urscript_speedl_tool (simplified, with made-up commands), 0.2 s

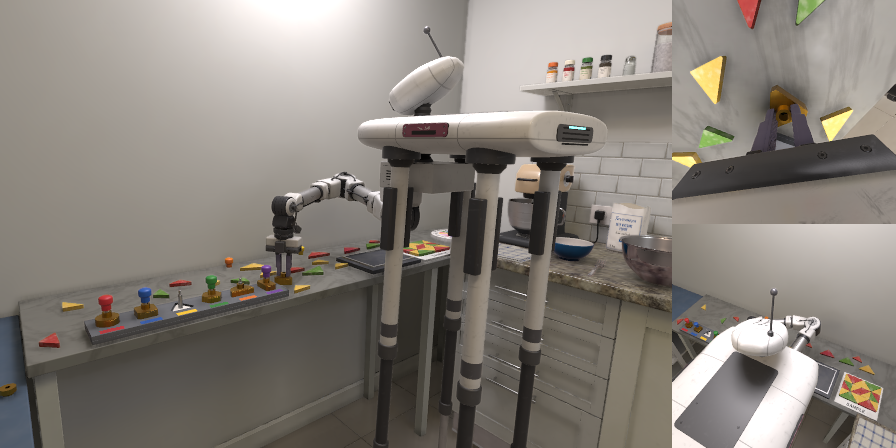R -166 421 1317, 0 100 0, 98 0 -21, 20. Base. Camera 1320, 0 19 98, 100 -2 0

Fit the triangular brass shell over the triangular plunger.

speedl(in_tool([0.001, -0.001, -0.133, 0.00, 0.00, -0.07]), a=5)
rq_move(255)
set_base([0.000, 0.000, 0.00])
